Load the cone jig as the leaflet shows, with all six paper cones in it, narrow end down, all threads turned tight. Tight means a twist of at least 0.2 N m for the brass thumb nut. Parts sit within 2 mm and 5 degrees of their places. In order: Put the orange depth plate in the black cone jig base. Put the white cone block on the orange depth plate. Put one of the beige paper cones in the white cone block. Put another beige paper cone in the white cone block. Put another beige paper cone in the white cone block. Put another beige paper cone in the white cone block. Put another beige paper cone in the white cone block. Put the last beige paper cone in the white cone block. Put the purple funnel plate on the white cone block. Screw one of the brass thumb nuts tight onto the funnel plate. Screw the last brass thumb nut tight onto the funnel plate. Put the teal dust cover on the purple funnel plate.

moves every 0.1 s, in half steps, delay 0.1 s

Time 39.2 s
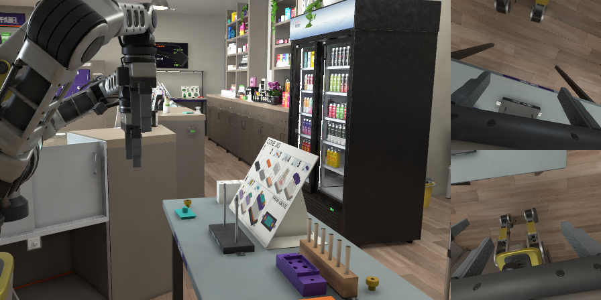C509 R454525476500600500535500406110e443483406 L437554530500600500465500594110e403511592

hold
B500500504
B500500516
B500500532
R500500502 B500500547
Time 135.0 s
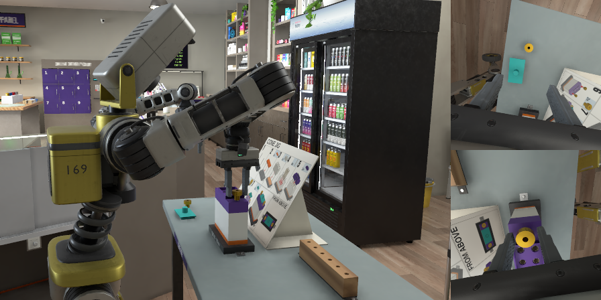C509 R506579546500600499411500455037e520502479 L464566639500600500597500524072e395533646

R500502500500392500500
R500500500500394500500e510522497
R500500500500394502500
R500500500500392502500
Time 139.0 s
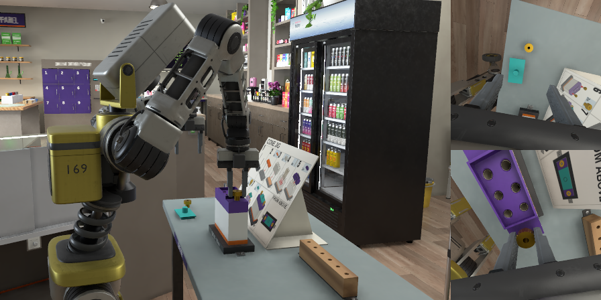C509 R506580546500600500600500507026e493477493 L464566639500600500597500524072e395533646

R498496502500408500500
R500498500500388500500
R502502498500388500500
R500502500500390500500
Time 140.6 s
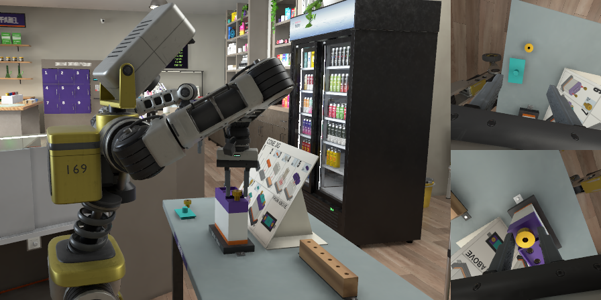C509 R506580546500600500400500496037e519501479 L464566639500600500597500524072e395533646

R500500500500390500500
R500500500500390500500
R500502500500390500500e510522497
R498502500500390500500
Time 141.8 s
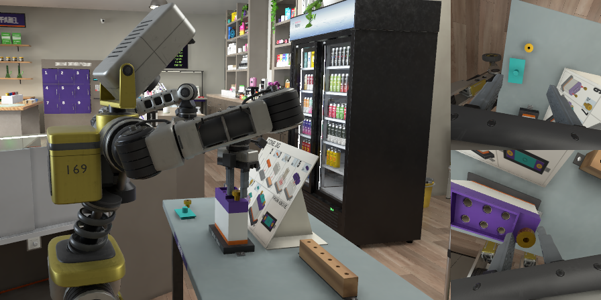C509 R506580546500600500580500440037e526515477 L464566639500600500597500524072e395533646

R500500500500484500482
R500500500500542500500
R498500500500586500500
R498500500500606500500e492476504
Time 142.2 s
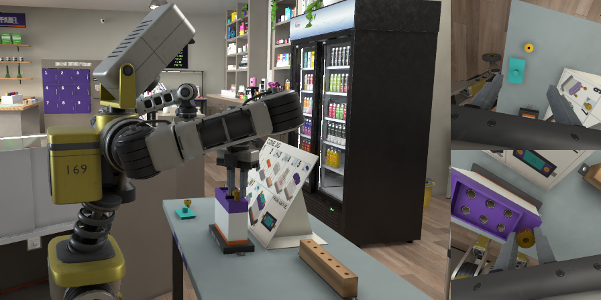C509 R506580546500600500578500438026e526516477 L464566639500600500597500524072e395533646

R498500500500610500500
R498500500500610500490
R498500500500610500500
R498500500500610500500e490476505
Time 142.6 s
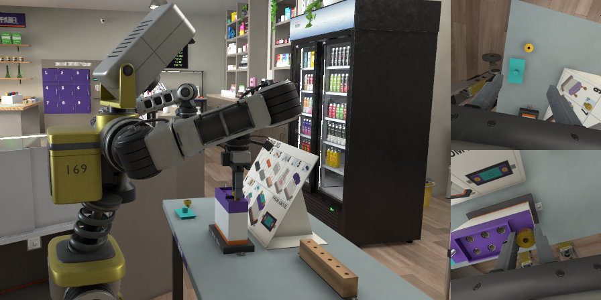C509 R506580546500600500508500400026e525512477 L464566639500600500597500524072e395533646

R498500502500610500500
R498500502500612500500
R498500502500612500500
R498500502500610500500e486472505
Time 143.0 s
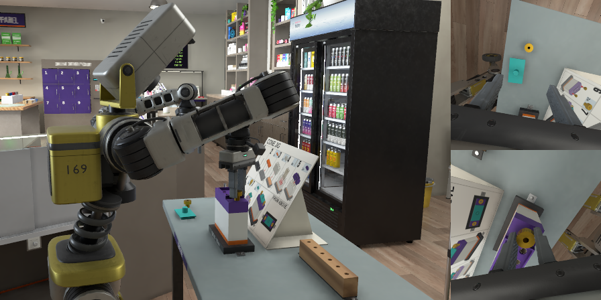C509 R506580546500600500432500427026e523507478 L464566639500600500597500524072e395533646

R498500502500610500500
R498500502500610500500
R498500502500610500500
R498498502500610500500e481470511
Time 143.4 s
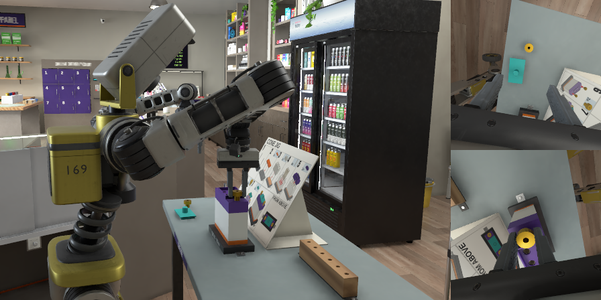C509 R506580546500600500400500500026e520502479 L464566639500600500597500524072e395534646

R498498502500610500500
R498498502498610500500
R498498502498610500500
R498498502500610498500e473464515
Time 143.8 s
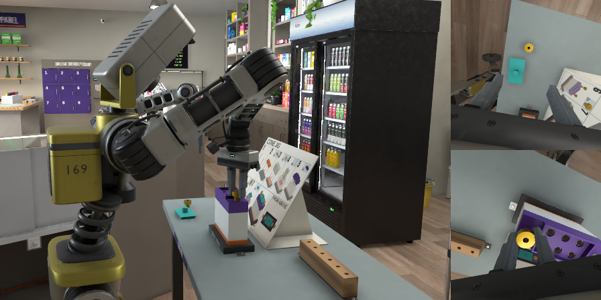C509 R506580546499600500432500573026e516496480 L464566639500600500597500524072e395533646

R498498502500610498500
R498498502498610498500
R498498502498610500500
R498498502500610500500
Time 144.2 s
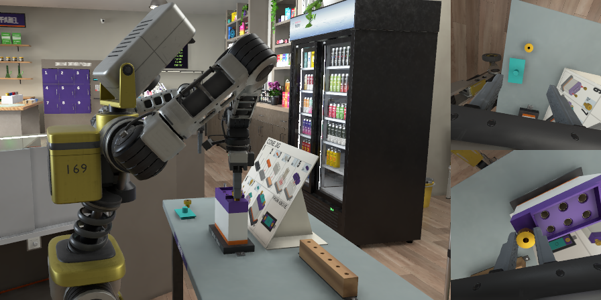C509 R506580546500600500507500600026e511489483 L464566639500600500597500524072e395533646

R498498502500610500500e457466522
R498498502500610500500
R498498502500610500500
R498498502500610500500
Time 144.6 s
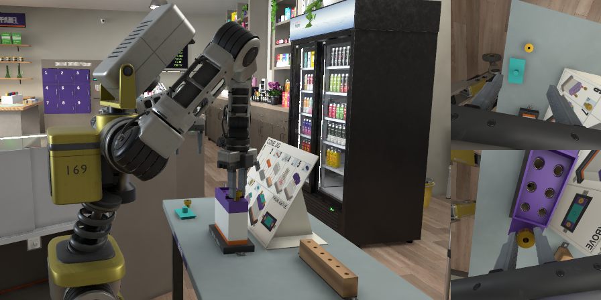C509 R506580546500600500578500563026e502482488 L464566639500600500597500524072e395534646

R498498502500602500500
R498498502500564500500
R498498502500524500500
hold
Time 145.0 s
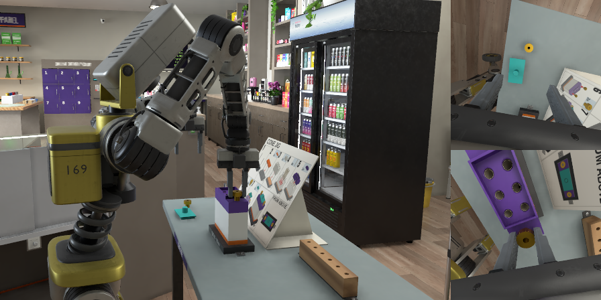C509 R506580546500600500600500508026e494478492 L464566639500600500597500524072e395533646

hold
R498498502500454500511
R498498502500410500500
R500498500500392500500
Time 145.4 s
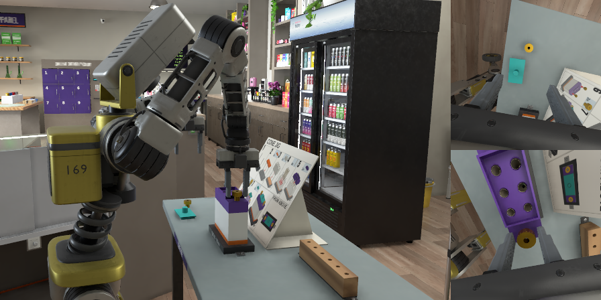C509 R505580546500600500596500529037e495478492 L464566639500600500597500524072e395533646

R502500498500390500500
R500500500500392500500
R500500500500392500500
R500500500500392500500
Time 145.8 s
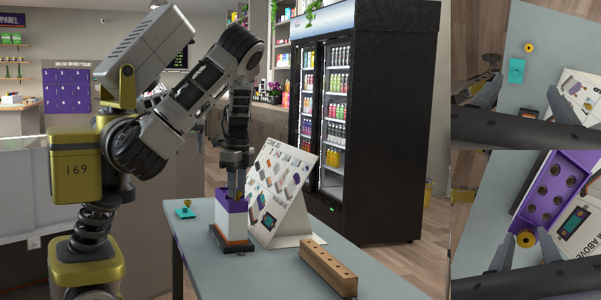C509 R505580546500600500545500589037e504484486 L464566639500600500597500524072e395533646

R500502500500392500500
R500502500500394500500
R500500500500394500500
R500500500500392500500
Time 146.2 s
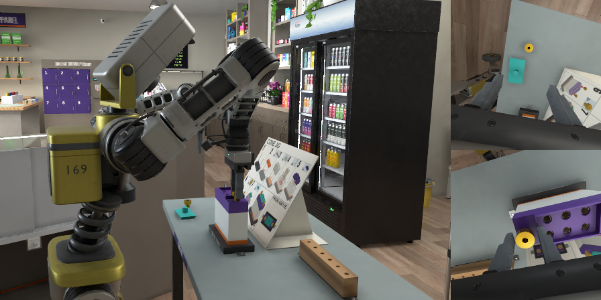C509 R505580546500600500467500594037e512491483 L464566639500600500597500524072e395533646

R500500498500392500500
R500502500500392500500e519526491
R500502500500392500500
R500500500500392500500
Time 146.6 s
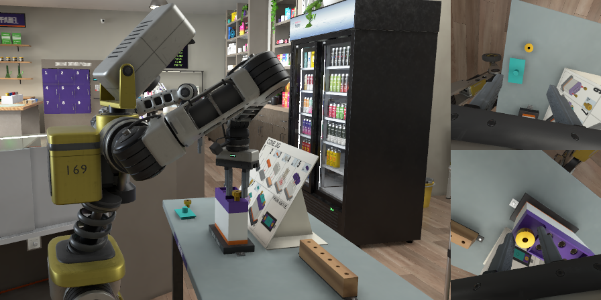C509 R505580546500600500409500541037e517497480 L464566639500600500597500524072e395534646

R500500500500394502500
R500500500500394502500e514524495
R500500500500392500500
R500500500500392500500
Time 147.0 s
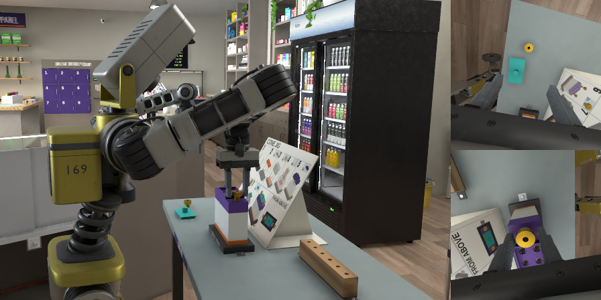C509 R506580546500600500407500463037e521504479 L464566639500600500597500524072e395533646

R500502500500392500500e510522497
R500500500500392500500
R500500500500392500500
R500502500498392502500e508520498
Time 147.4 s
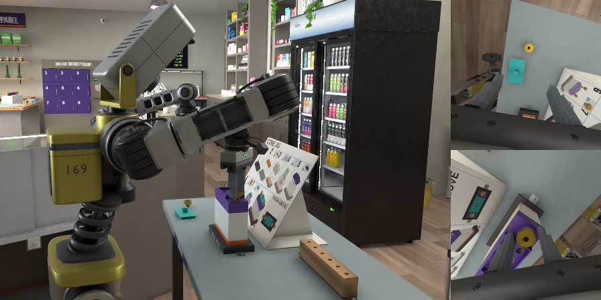C509 R505580546500600500463500407037e523508478 L464566639500600500597500524072e395533646

R500502500500392502500
R500500500500392500500
R500500500500400500500
R500500500500438500500e502506500
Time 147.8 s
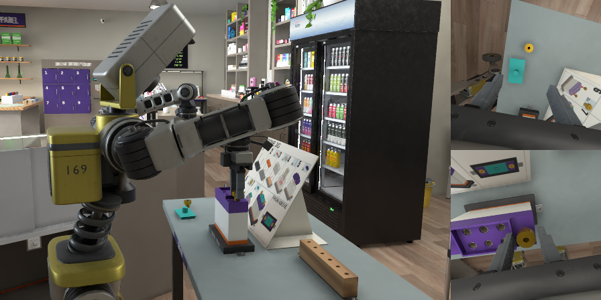C509 R506580546500600500541500409037e525513477 L464566639500600500597500524072e395534646

R500500500500486500482
R500498500500542500500
R498500502500586500500
R498500500500608500500e492478504
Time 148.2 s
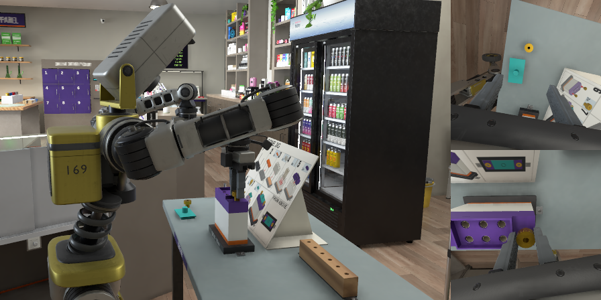C509 R506580546500600500537500407027e525514477 L464566639500600500597500524072e395534646

R498500500500612500500
R498500500500612500490
R498500502500610500500
R498500502500610500500e490476505
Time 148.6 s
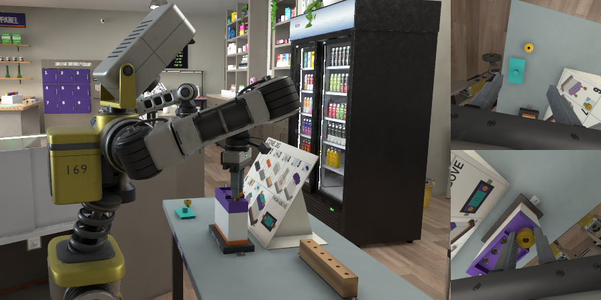C509 R506580546500600500456500410026e524509478 L464566639500600500597500524072e395533646

R498500502500610500500
R498500502500610498500
R498500500500612498500e484470507
R498500502500612500500
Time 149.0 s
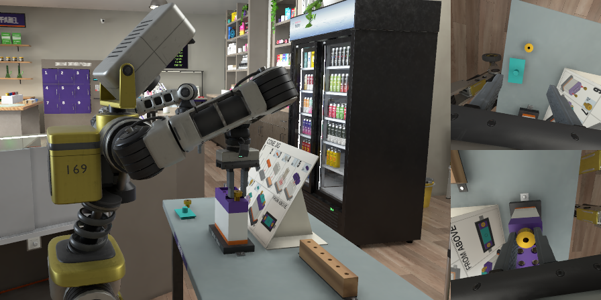C509 R506580546500600500404500471026e522505478 L464566639500600500597500524072e395533646

R498498502500610500500
R498498502500610500500
R498498502500610498500e477466511
R498498502500612498500
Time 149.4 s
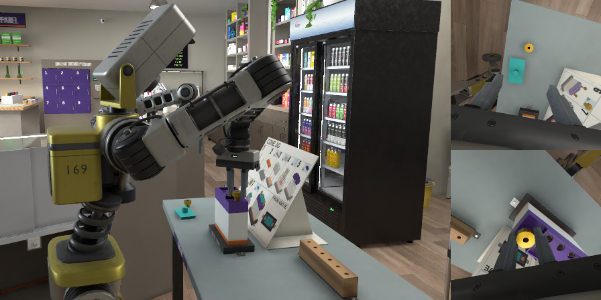C509 R506580546500600500414500551026e518499480 L464566639500600500597500524072e395533646

R498498502500612500500
R498498502500610500500
R498498502498604500500e471466516
R498498502498568500500
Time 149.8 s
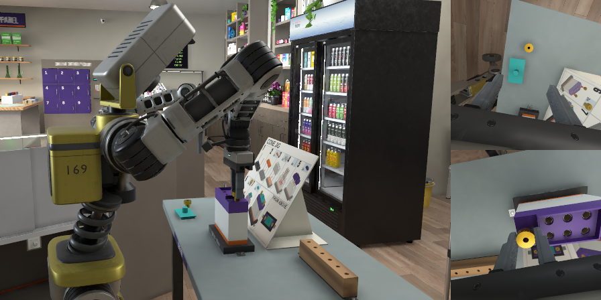C509 R506580546500600500477500597027e514492482 L464566639500600500597500524072e395533646

R500498502
hold
hold
hold
R502498502500546498500
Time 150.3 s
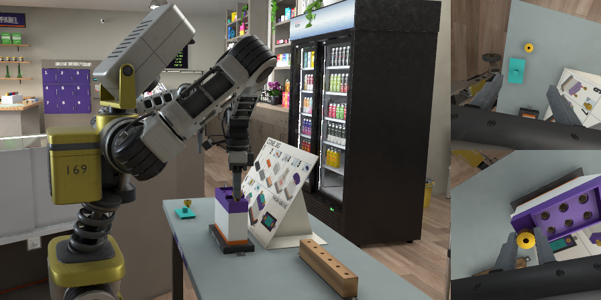C509 R505580546500600499498501600027e511490483 L464566639500600500597500524072e395533646

R502498502500584498500
R498498502500564500500
hold
hold
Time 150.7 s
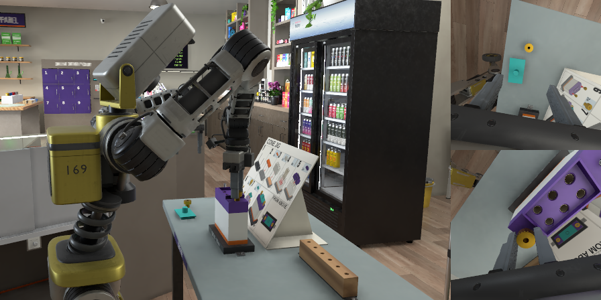C509 R505580546500600499535501594027e508486485 L464566639500600500597500524072e395533646

R502498500500504500500
hold
R500498500500502500510 L500502500500498500500
L500512502500486500500
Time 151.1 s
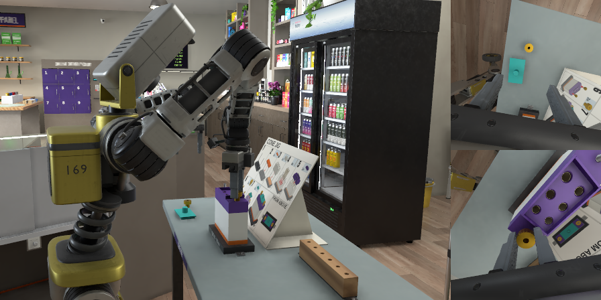C509 R505580546500600499537501593027e508486485 L464566639500600500597500524072e395533646

R500494500 L500524506500472500500
R500470498 L497540510500456500500
R502442492500498500500 L497550510500444500500
R514444467500484500500 L497554510500438500500
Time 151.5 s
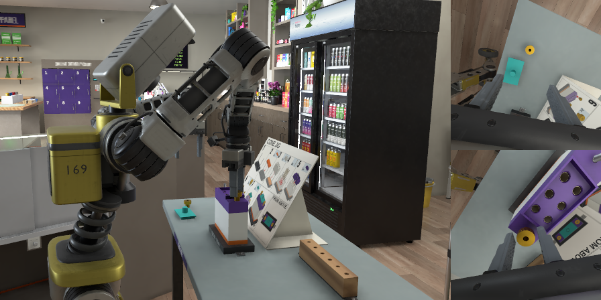C509 R506577546500600499538501593037e507485484 L463571640500600500590500543072e394534646

R524462437500470500500 L499556512500436500500
R530482422500464500500 L499556512500436500500
R533492418500462500500 L499556512502436500500
R533498420500460500500 L497556512502436500500
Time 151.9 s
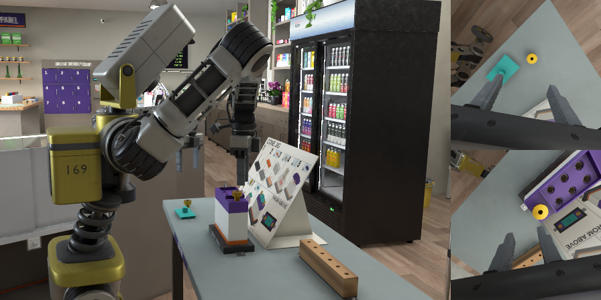C509 R510568534500600500520500598037e508485468 L463583642500600500561500580072e392536645

R533498420498460500500e513540409 L497556512500436500473
R533498418498462500500e511550408 L497556514500436498500
R533498420500462500500e507560406 L497556512500436498500
R533496420500462500500e495558410 L497550510500440500500
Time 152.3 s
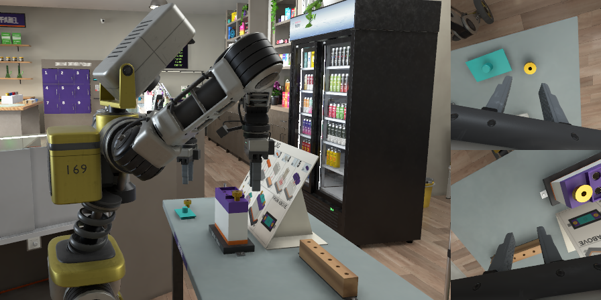C509 R517568517500600500491500600037e510493448 L463596645500600500517500599045e391538645

R533496418498462500500e487554419 L499544510500446500500
R533496420498462500500e484562425 L500534508500460500500
R532498422498462500500 L500522506500474500500
R532498424500464500500 L500510502
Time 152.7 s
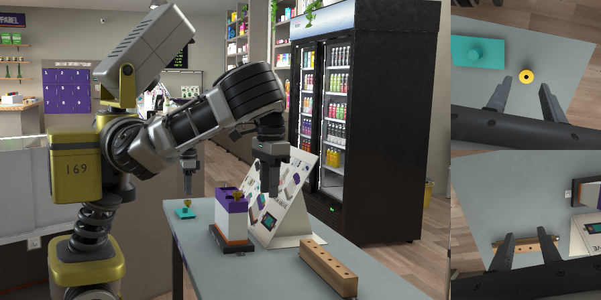C509 R524567499500600500463500593037e508506429 L462605647500600500477500597045e391539645

R528496431500466500500
R521498449498474500500 L500500500500500498500
R514498467498484500500 L500500500
R507498484 L500500500500500500500
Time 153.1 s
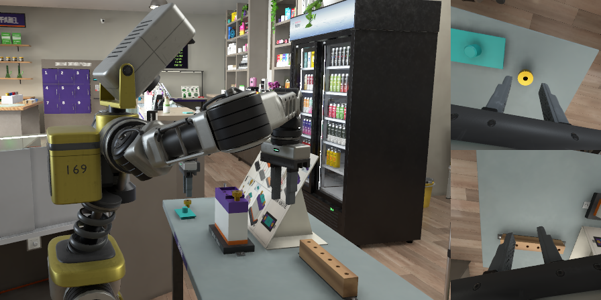C509 R530566485500600500442500581037e503516418 L462607647500600500472500596045e391539645

L500500500
hold
hold
L500520500
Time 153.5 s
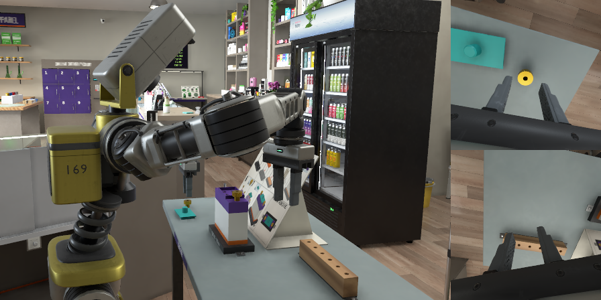C509 R531566483500600500440500580037e502517417 L462607647500600500472500596045e391539645

L498540498
L498544498
L500534500
L500520500
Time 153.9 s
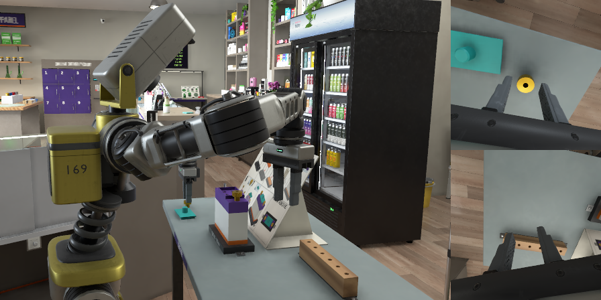C509 R531566483500600500440500580037e502517417 L462613647500600500472500596045e392540645

hold
L500500500
hold
L500500500500500500460
L500500500500500500460
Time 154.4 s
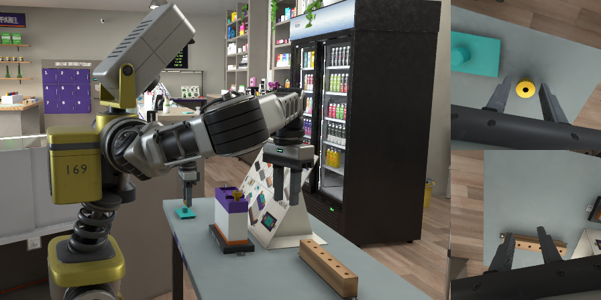C509 R531566483500600500440500580037e502517417 L462616647500600500472500596045e393540645

L500500500500500500461
hold
L500494500
L502472494500496500500
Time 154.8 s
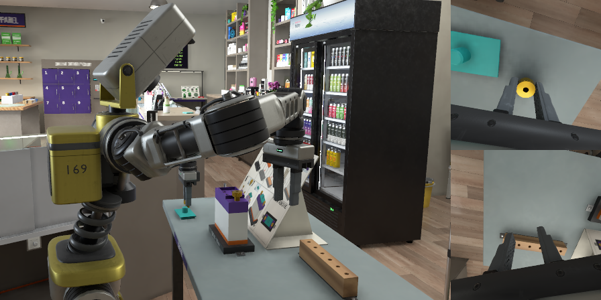C509 R531566483500600500440500580037e502517417 L462616647500600500472500596027e393540645

L509448484500490500500
Re500500500 L522442459500472500500e516488503
L536448432500454500500
L543452418500444500500
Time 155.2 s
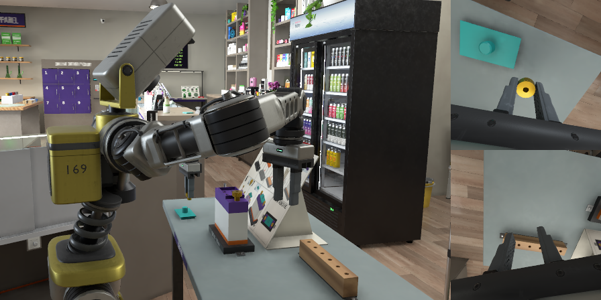C509 R531566483500600500440500580037e502517417 L465605641500600500458500591027e393539646

L543454414498442500500
L543452416498444500500
L543452418500444500500
Re500500500 L543454418500442500500e578482500
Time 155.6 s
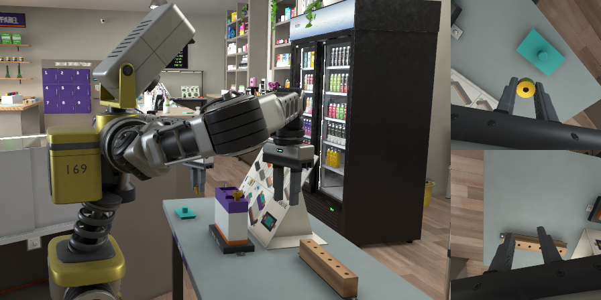C509 R531566483500600500440500580037e502517417 L475595623500600500425500566027e405538647

L543454416498442500500
L543452416498442500500
L543452416500442500500
L545454416500444500500
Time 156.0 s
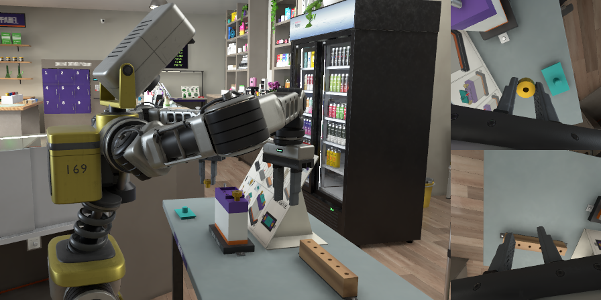C509 R531566483500600500440500580037e502517417 L484585605500600500404500529027e423534647

L545454418500444500500
L543454418500442500500e584466463
L538456422498446498500e572464460
L532476438498458498500e554478467
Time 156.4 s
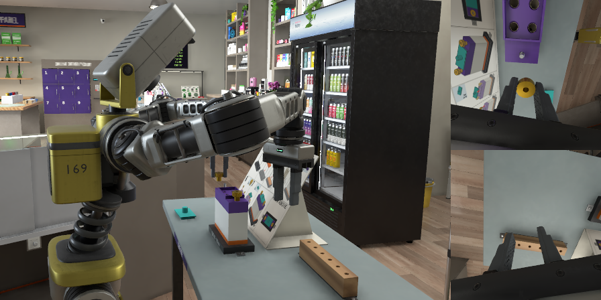C509 R531566483500600500440500580037e502517417 L493575587499600501401499487027e442528640

L520496459500470500500e537492476
L511504481500484500500e519496487
hold
hold
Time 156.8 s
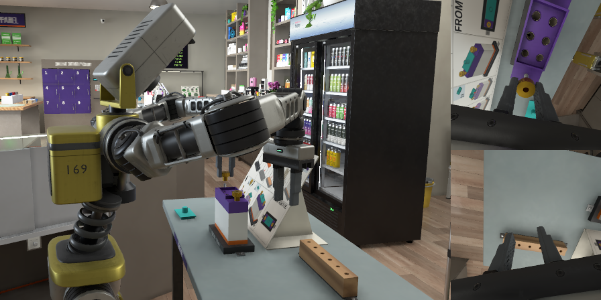C509 R531566483500600500440500580037e502517417 L497573579500600500405500469027e451525634

hold
L500506500500496500500
L498510500500492500500
L498514500500492500500
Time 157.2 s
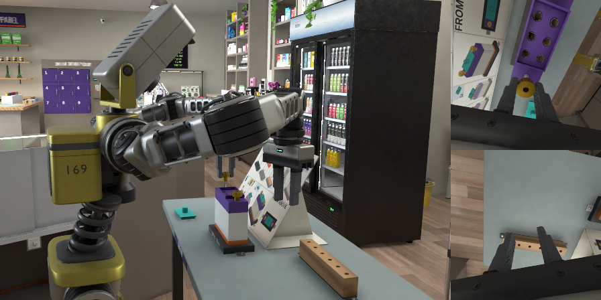C509 R531566483500600500440500580037e502517417 L497574579500600500406500467027e451525634

L500518500
L500520500
L500518500500508500500
L500512500500546500500
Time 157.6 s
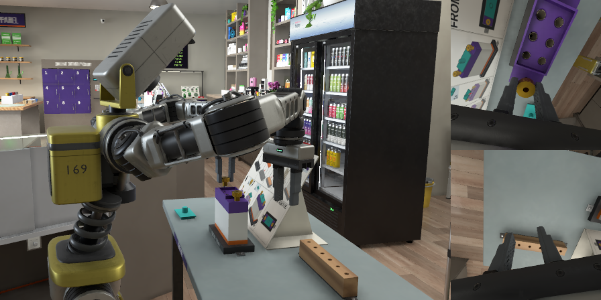C509 R531566483500600500440500580037e502517417 L497578579500600500406500465027e451527635

L500504500500586500500
L500504500500606500500
L500504500500610500500e500508502
L500504500500612500500
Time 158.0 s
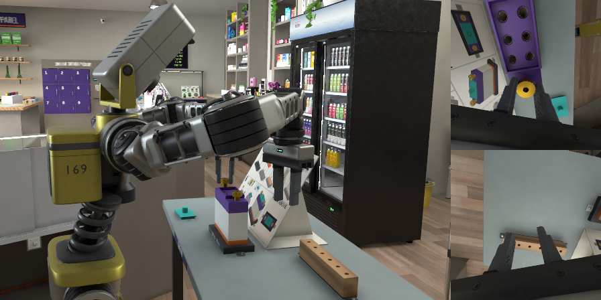C509 R531566483500600500440500580037e502517417 L497579579500600500403500526027e452529635

L500504500500612500500
L500504500500612500500e500506500
L500504500500612500500
L500504500500612502500
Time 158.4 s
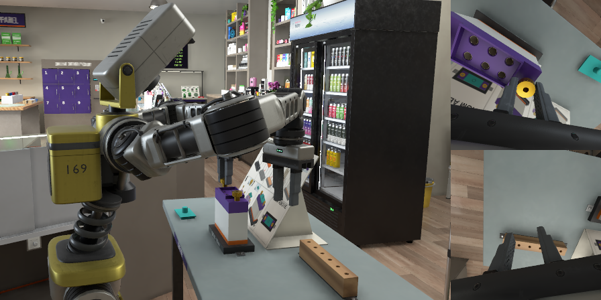C509 R531566483500600500440500580037e502517417 L497579579500600500453500589027e452530635

L500504500500612502500
L500504500500612500500e502504498
L500504500500612500500
L500504500500612500500
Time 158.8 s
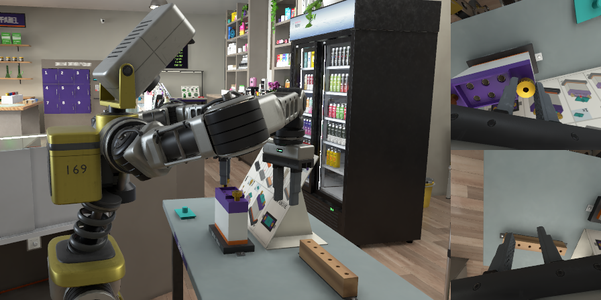C509 R531566483500600500440500580037e502517417 L497579579500600500533500594027e452532635

L500504500500612500500
L500504500500612500500
L500504500500612500500e500502500
L500504500500612500500
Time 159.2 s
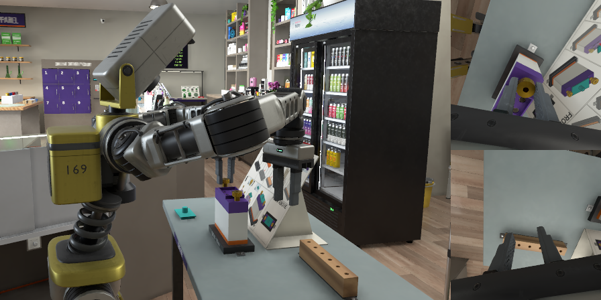C509 R531566483500600500440500580037e502517417 L497579579500600500592500540027e452533635

L500504500500610500500
L500504500500610500500
L500504500500612500500
L500504500500612500500e500504500
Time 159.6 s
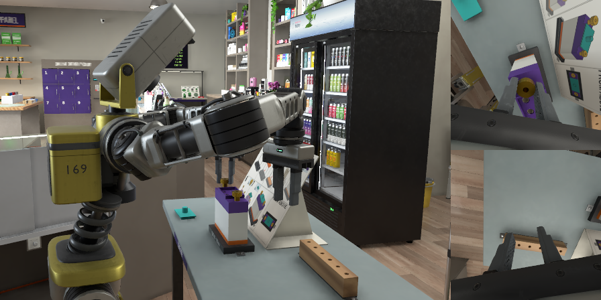C509 R531566483500600500440500580037e502517417 L497579579500600500592500460027e452534635

L500504500500612500500
L500504500500612500500
L500504500500612500500
L500504500500612500500e498502502
